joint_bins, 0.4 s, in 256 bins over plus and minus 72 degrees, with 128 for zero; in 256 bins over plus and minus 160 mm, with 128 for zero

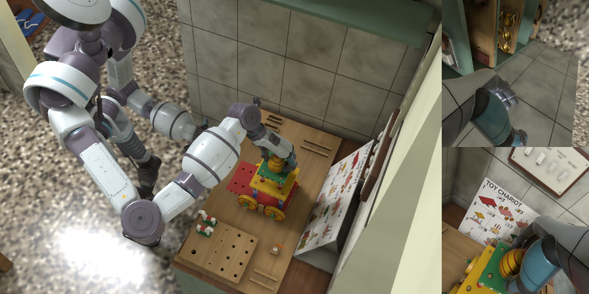R joints 85 38 -74 110 45 -91 74, 706 -79 1132, 1 -1 -100, 99 -14 1, 50, tips 22 22 153, 34 91 155, 9 92 155. L joints -4 2 -17 107 132 100 156, 332 275 711, -44 83 -34, -71 -9 70, 56, tips 22 -19 153, 30 -96 155, 6 -96 154. Torso joints 557. Base. Camera 834 -949 2585, -19 50 -84, 95 31 -3

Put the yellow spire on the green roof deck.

127 128 128 128 127 129 128 74 128 128 128 128 128 128 128 128 128 128 128 128 128 128 128 128 120 128 128 128 128 128 128 128 128 128 128 128 128 128
